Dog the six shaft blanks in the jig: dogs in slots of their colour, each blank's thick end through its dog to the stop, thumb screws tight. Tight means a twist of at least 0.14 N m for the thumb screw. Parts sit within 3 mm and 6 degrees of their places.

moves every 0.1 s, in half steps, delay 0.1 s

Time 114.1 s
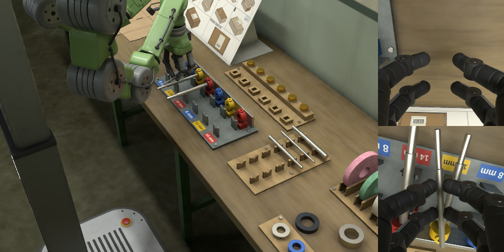C541 R476730585500600498437501578004t518489646i518509646m482509647r482490647e450690516 L473728635500600500452501588024t518520647i518480647m482480647r482520646e414690593

R445512569503532499500t500506498m500490496r500512495
R458526552503524499500
R477524526
R493514507503504502500
R501506498
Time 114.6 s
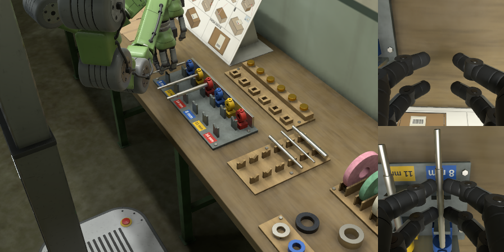C541 R467735597500600499452501588004t518489646i518509646m482509647r482490647e448692524 L473728636500600499452501588024t518520647i518480647m482480647r482520646e414690593

hold
hold
hold
hold
hold
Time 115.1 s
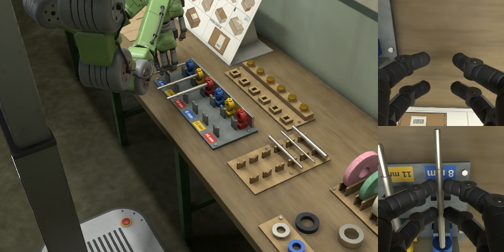C541 R467735596499600500452500588004t518489646i518509646m482509647r482490647e448692524 L473728635500600499452501588024t518520647i518480647m482480647r482520646e414690593

hold
R500498496
hold
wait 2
R503506499500502500500
R505514503
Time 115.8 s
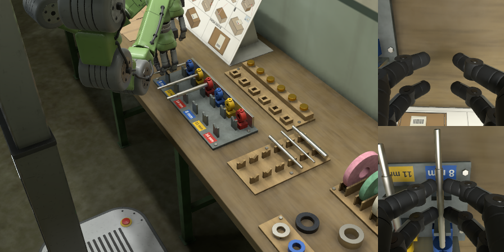C541 R467735596499600500452500588004t518489646i518509646m482509647r482490647e449692524 L473728635500600499452501588024t518520647i518480647m482480647r482520646e414690593

R505516503
R503514499
R501508498
R503504499
R506500501
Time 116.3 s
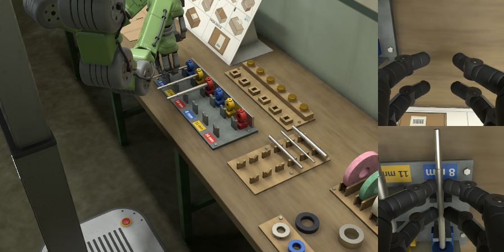C541 R468739597499600500453500588004t518489646i518509646m482509647r482490647e449693524 L473728635500600499452501588024t518520647i518480647m482480647r482520646e414690593

R508500503
hold
hold
hold
R499500497t500505498i500494497m500492497r500509496
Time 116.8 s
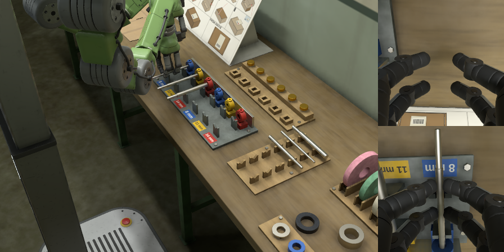C541 R469739598500600500453500588006t518489646i518510646m482510647r482489647e450693525 L473728635500600499452501588024t518520647i518480647m482480647r482520646e414690593

Rt500502499i500498499m500497499r500503499
Rt500499500i500501500m500501500r500499500
Rt500498500i500501500m500501500r500499500
Rt500498500i500502500m500502500r500498500
Rt500497500i500502500m500502500r500498500
Rt500494500i500506500m500507500r500493500
Rt500489500i500511500m500512499r500488499
R499498497i500512500m500512499
Rm500508500r500492500
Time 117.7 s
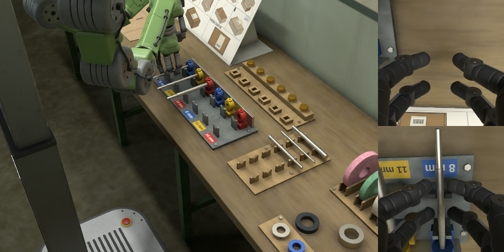C541 R469739598499600500453500588023t518479646i518518646m482519646r482480647e450693525 L473728635500600499452501588024t518520647i518480647m482480647r482520646e414690593

hold
hold
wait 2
R499498497
R499490497
R499478497
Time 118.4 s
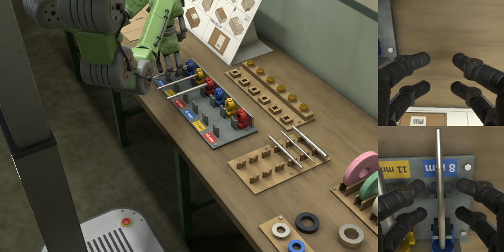C541 R469739598499600500453500588033t518476646i518525646m482524647r482475647e450693525 L473728635500600499452501588024t518520647i518480647m482480647r482520646e414690593

R499460497
R501448494
R515456479500492500500
R531476461500482500500
R551492437498472499500
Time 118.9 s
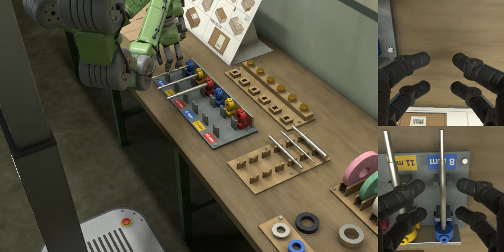C541 R472729595499600500450500586033t518476646i518525646m482524647r482475647e451690523 L473728636500600499452501588024t518520647i518480647m482480647r482520646e414690593

R565498422498466499500
R572498415500462500500
R573498413500460500500
R570500414498462499500
R569502416498462499500
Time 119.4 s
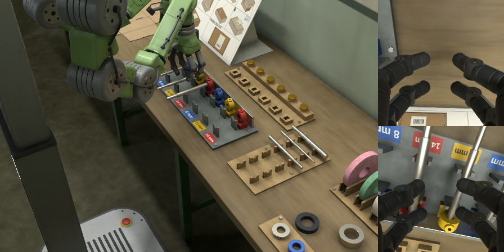C541 R489728575499600501425499566033t518476646i518525646m482524647r482475647e452689510 L473728635500600499452501588024t518520647i518480647m482480647r482520646e414690593

R571500417498462499500
R572500415498460499500
R572500415498460499500
R572500415498462499500
R571500417499462497500
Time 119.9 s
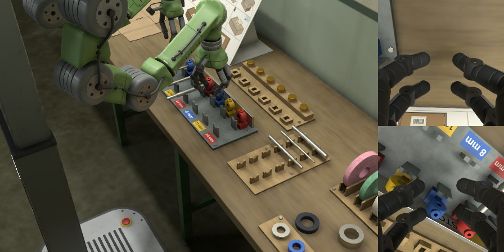C541 R508729553499600500407499535033t518476646i518525646m482524647r482475647e454687502 L473728635500600499452501588024t518520647i518480647m482480647r482520646e414690593

R572500415499460497500
R571498417498460499500
R571498417498462499500
R571498417498462499500
R569500416498462499500
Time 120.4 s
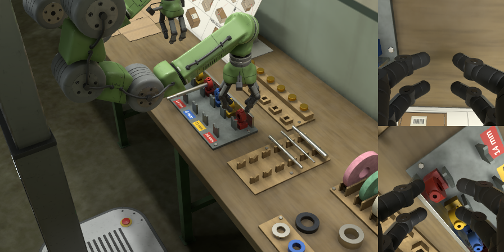C541 R527729531499600500400499501033t518476646i518525646m482524647r482475647e460683499 L473728635500600499452501588024t518520647i518480647m482480647r482520646e414690593

R572498415499460497500
R571500417499460497500
R570500418500462500500e549478486
R568504420498462499500e553478483
R559520431499468497500e544488485
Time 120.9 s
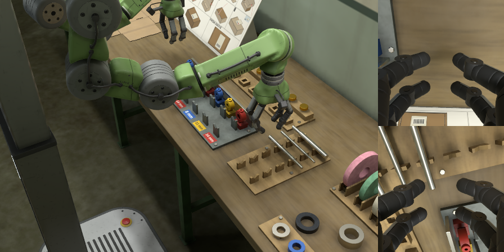C541 R546729509499600500406499466033t518476646i518525646m482524647r482475647e473678495 L473728635500600500452501588024t518520647i518480647m482480647r482520646e414690592

R542540448499476497500
R521534473
R505518492499496497500
R497506501
hold
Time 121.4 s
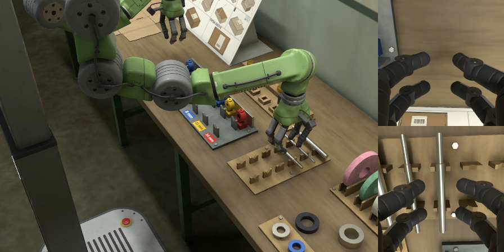C541 R554736500500600500412500453033t518476646i518525646m482524647r482475647e477679493 L474728635500600500452500588024t518520647i518480647m482480647r482520646e414690592

R496500502500500500500
hold
R500500500t500502500i500498500m500497500r500503500
R499510502t500504500i500496500m500495500r500505500
R497522501i500496500m500495500r500505500
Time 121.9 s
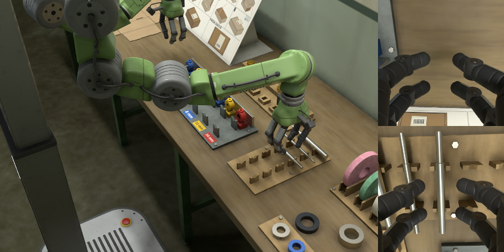C541 R554736500500600500412500453032t518477646i518524646m482523647r482476647e477679493 L474728635500600500452501588024t518520647i518480647m482480647r482520646e414690592

R497528501t500504500i500496500m500495500r500505500
R497526501t500504500i500496500m500495500r500505500
R497518501t500504500i500496500m500495500r500505500
R498512499t500504500i500496500m500495500r500505500
Rt500504500i500496500m500495500r500505500
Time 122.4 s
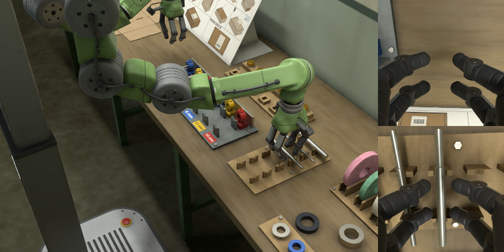C541 R554743501500600500412500453019t518483646i518518646m482516647r482483647e477681494 L473728635500600500452501588024t518520647i518480647m482480647r482520646e414690592

Rt500504501i500496501m500495500r500505500
Rt500504501i500496501m500495500r500506500
Rt500504500i500495500m500500499r500506500
Rt500506499i500494499m500500499r500501499
Rt500501499i500496499
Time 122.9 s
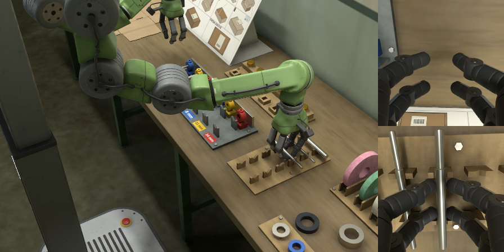C541 R554743501500600500412500453009t518488647i518513647m482513647r482489648e477682493 L473728635500600500452501588024t518520647i518480647m482480647r482520646e414690592

Rt500504498i500493497m500491497r500508497
Rt500508497i500487495m500485495r500514495
Rt500511495i500484493m500482493r500518493
Rt500511495
R497498501m500484493
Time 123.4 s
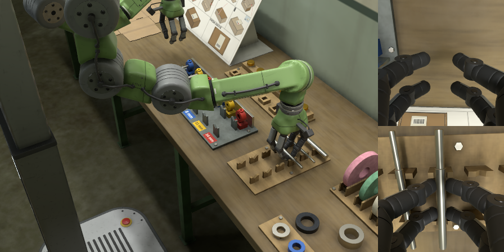C541 R554743501500600500412500453006t518489647i518511647m482511647r482489647e477682493 L473728635500600500452501588024t518520647i518480647m482480647r482520646e414690592

R496498502
hold
hold
hold
R498490499
R494480501500502500500
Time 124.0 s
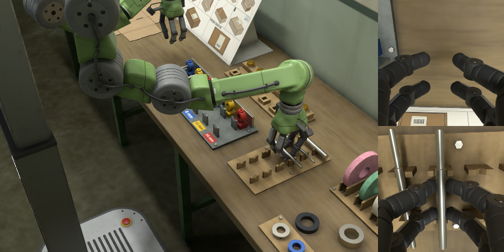C541 R554743501500600500412500453006t518489646i518512647m482512647r482490647e477681494 L474728635500600500452501588024t518520647i518480647m482480647r482520646e414690592

R478460512500514500500
R459444529500532500500
R435442544500550500500
R417450557500564500500
R410470562499570502500
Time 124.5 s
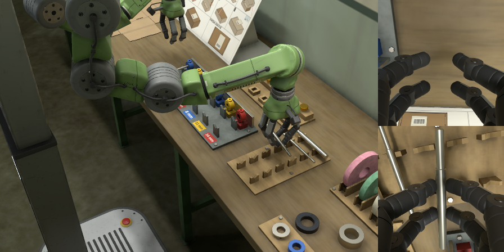C541 R544732508500600500402500478006t518489646i518512647m482512647r482490647e466681495 L474728635500600500452500588024t518520647i518480647m482480647r482520646e414690592

R410488562499570502500
R410498562501572503500
R410500562502572501500
R411500560502572501500
R409500559502570501500
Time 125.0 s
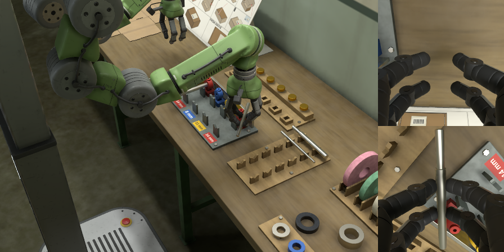C541 R521729524501600499409501541006t518489646i518512647m482512647r482490647e450687495 L474728635500600500452501588024t518520647i518480647m482480647r482520646e414690593

R408500561501570503500
R412500558501568503500e467508489
R427500549502558501500e476502490
R445502536502544501500
R468516520501526503500
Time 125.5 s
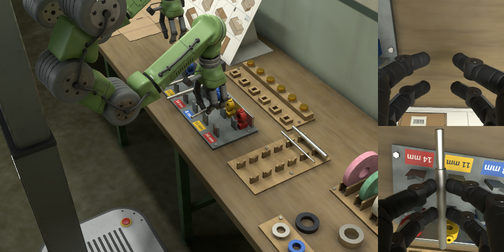C541 R500729538501600500445501584006t518490646i518512647m482512647r482490647e442689492 L473728635500600500452501588024t518520647i518480647m482480647r482520646e414690593

R489526507
R497526501
R498516499
hold
R497500498
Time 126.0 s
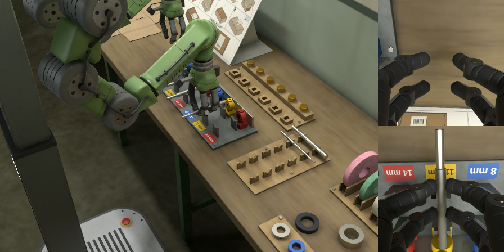C541 R498735540499600500452500588006t518489646i518512647m482512647r482490647e442692491 L474728635500600500452501588024t518520647i518480647m482480647r482520646e414690593

hold
hold
hold
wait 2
R499500497
hold
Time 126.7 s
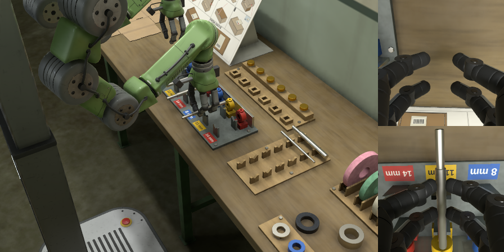C541 R498735540499600500452500588006t518489646i518512647m482512647r482490647e441692491 L473728635500600500452501588024t518520647i518480647m482480647r482520646e414690593

hold
hold
R502506501
R505514503501502498500
R505518503
R503514502
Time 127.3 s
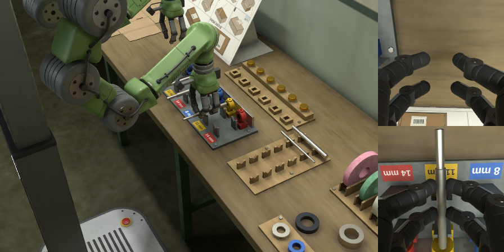C541 R499738541500600500453500588006t518489646i518512647m482512647r482490647e442694492 L473728635500600500452501588024t518520647i518480647m482480647r482520646e414690593

R500508500
R502504501
R503500502
R506500501
R505500503
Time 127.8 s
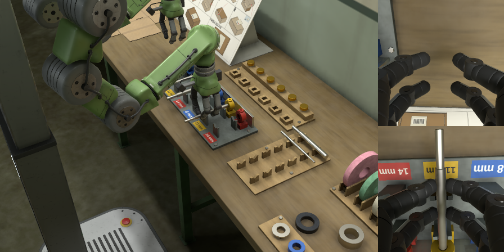C541 R500739541500600500453500588006t518489646i518512647m482512647r482490647e442694492 L473728635500600500452501588024t518520647i518480647m482480647r482520646e414690593

R502500501
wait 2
Rt500508497i500488495m500488496r500513495
Rt500503499i500496499m500496499r500504499
Rt500499500i500501500m500501500r500499500
Rt500499500i500501500r500499500
Rt500498500i500502500m500502500r500498500
Rt500498500i500502500m500502500r500498500
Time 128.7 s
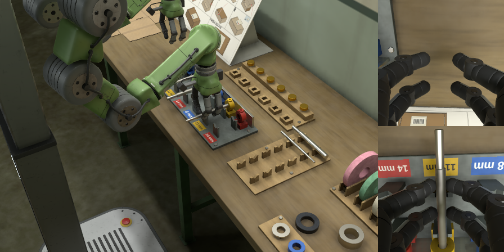C541 R500739541500600500453500588010t518488647i518513647m482513647r482488647e443694493 L473728635500600500452501588024t518520647i518480647m482480647r482520646e414690593

Rt500494499i500505499m500506499r500493499
Rt500489499i500510499m500510499r500489499
Rt500490500i500510500m500510500r500489500
Rr500493500
hold
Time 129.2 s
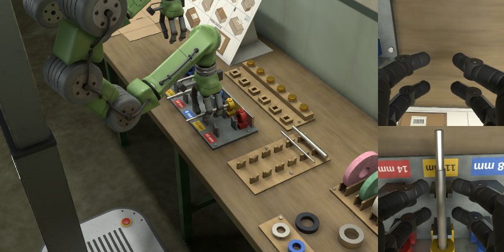C541 R500739541500600500453500588030t518476646i518523646m482523646r482477647e443694493 L473728635500600500452501588024t518520647i518480647m482480647r482520646e414690593

hold
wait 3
R498490499
R498480499
R498460499
R502448497500496500500
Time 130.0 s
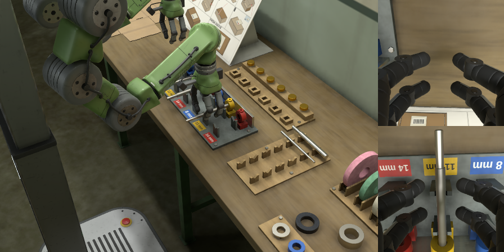C541 R500736541500600500453500588033t518475647i518525647m482525647r482475647e443692493 L473728635500600500452501588024t518520647i518480647m482480647r482520646e414690593

R523456486500484500500
R543478473499468502500
R570492459499450502500
R588496449500438500500
R596498444501432498500
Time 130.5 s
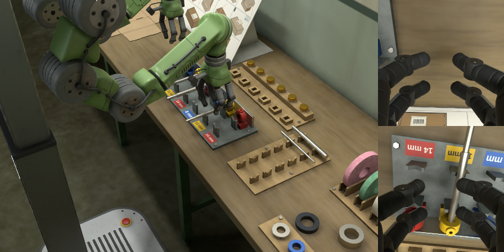C541 R511729535499600500430499572033t518475647i518525647m482525647r482475647e450686496 L473728635500600500452501588024t518520647i518480647m482480647r482520646e414690593

R597498443499428497500
R597498443499428497500
R594498443499430497500
R594500443499430497500
R597500443499428497500
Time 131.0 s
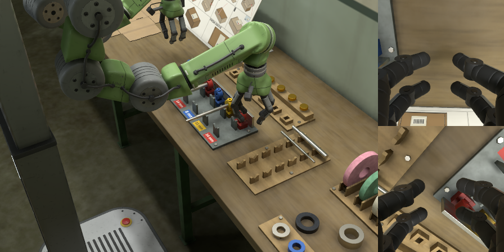C541 R537729520499600500401499516033t518475647i518525647m482525647r482475647e467680498 L473728635500600500452501588024t518520647i518480647m482480647r482520646e414690593

R599500444499428497500
R595504446501432498500
R579522453501442498500
R557538465499456497500
R530534481499476497500
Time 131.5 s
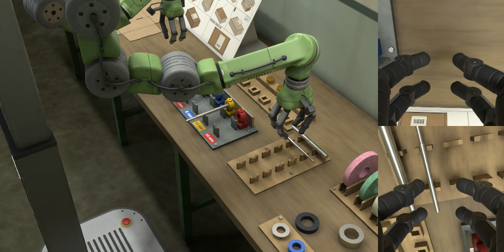C541 R560732507498600500409498459033t518475647i518525647m482525647r482475647e486674496 L474728635500600500452501588024t518520647i518480647m482480647r482520646e414690592

R510518495
R499506502499498497500
hold
hold
hold
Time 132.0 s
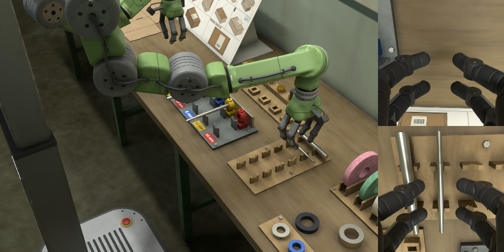C541 R563736505499600500412499452033t518475647i518525647m482525647r482475647e487675496 L473728635500600500452501588024t518520647i518480647m482480647r482520646e414690592

R498512499t500503500i500497500m500497500r500503500
R498524499t500505500i500495500m500495500r500505500
R497528501501502498500t500505500i500495500m500495500r500505500
R497524501t500505500i500495500m500495500r500505500
R497518501t500505500i500495500m500495500r500505500
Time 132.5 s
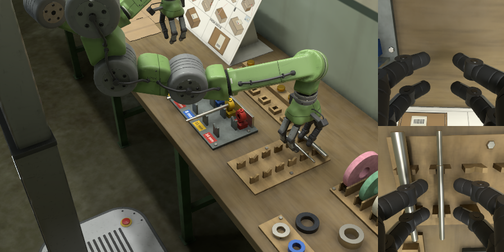C541 R563741506500600500412500453024t518480647i518520647m482521647r482480647e486677496 L474728635500600500452500588024t518520647i518480647m482480647r482520646e414690592

R498510499t500505500i500495500m500495500r500505500
R498504499t500505500i500495500m500495500r500505500
Rt500505500i500495500m500495500r500505500
Rt500505500i500494500m500495500r500505500
R497498501t500505500i500494500m500495500r500506500
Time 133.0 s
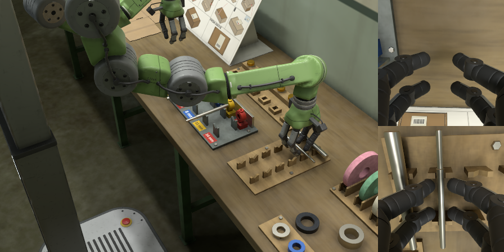C541 R563743505500600500412500453009t518488647i518513647m482514647r482487647e486678496 L474728635500600500452501588024t518520647i518480647m482480647r482520646e414690592

Rt500505500i500494500m500494500r500506500
Rt500500499i500499500m500499500r500506500
Rt500504498i500494497m500495497r500505497
Rt500507497i500489495m500490495r500509495
Rt500508497i500488495m500488495r500510495
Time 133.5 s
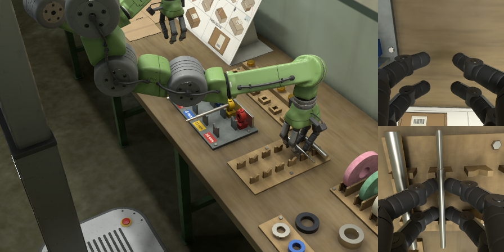C541 R563743506500600500412500453004t518490647i518510647m482511647r482491647e486678496 L474728635500600500452501588024t518520647i518480647m482480647r482520646e414690592

Rm500489496
hold
Ri500489495m500490496
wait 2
R497490501
R493478503500502500500
R478460512500512500500
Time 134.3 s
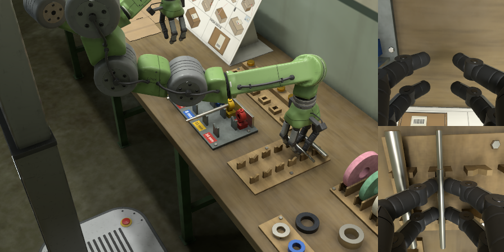C541 R563741506500600500412500453004t518490647i518510647m482510647r482491647e486677496 L474728635500600500452500588024t518520647i518480647m482480647r482520646e414690592

R458442526500524500500
R435424540500538500500
R420416554500548500500
R413438557499552502500e440490512 Le502502501
R412470558501552503500
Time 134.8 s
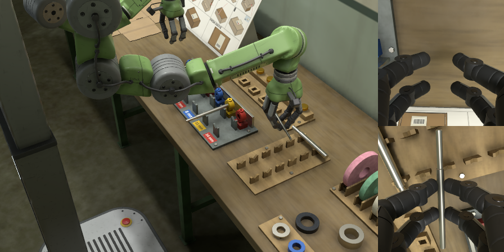C541 R547724516501600500401501486004t518490647i518510647m482510647r482491647e472676498 L473728635500600500452501588024t518520647i518480647m482480647r482520646e414690592

R412492558501552503500
R412500558501554503500
R413500557501554503500
R411500556501554503500
R411498556502554501500
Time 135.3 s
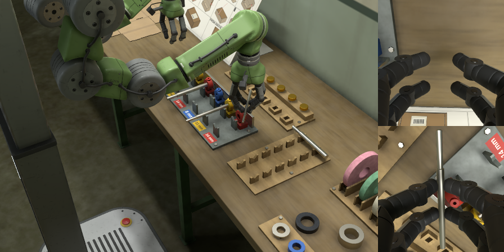C541 R524723532500600500406500534004t518490647i518510647m482510647r482491647e457681499 L474728635500600500452501588024t518520647i518480647m482480647r482520646e414690593

R411500556500554500500
R410500557499554502500e464506494 Le502502501
R410502557501552503500e466502493
R413516557502552501500e470508491
R415534553502552501500
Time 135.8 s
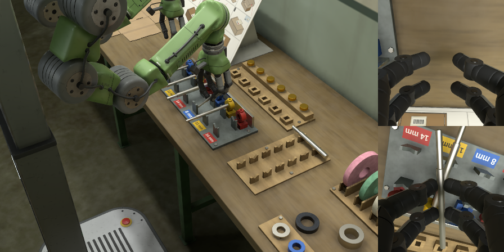C541 R501725547501600499432501574004t518490647i518510647m482510647r482491647e447684496 L473728635500600500452501588024t518520647i518480647m482480647r482520646e414691593

R428544544502544501500
R446546534502532501500
R470536519502518501500
R490520505
R498508499
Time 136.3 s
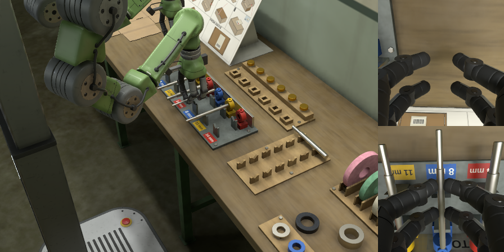C541 R490734554500600499453501588004t518490647i518510647m482510647r482491647e444691495 L473728635500600500452501588024t518520647i518480647m482480647r482520646e414691593

hold
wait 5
R499500497
hold
hold
hold
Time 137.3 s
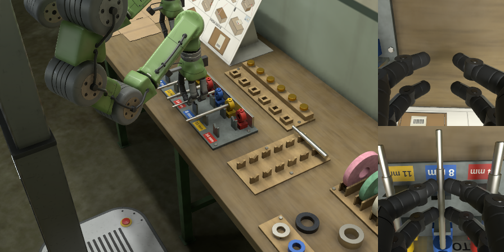C541 R490735554500600500452500588004t518490647i518510647m482510647r482491647e444691495 L473728635500600500452501588024t518520647i518480647m482480647r482520646e414691593

R502506501
R505516503500502500500
R504518500
R503516499
R502508501
R502504501
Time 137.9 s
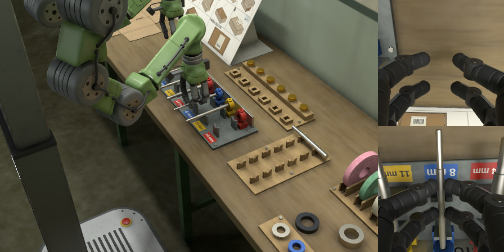C541 R491739555500600500453500588004t518490647i518510647m482510647r482490647e444693496 L473728635500600500452501588024t518520647i518480647m482480647r482520646e414691593

R504500500
R508500503
hold
hold
hold
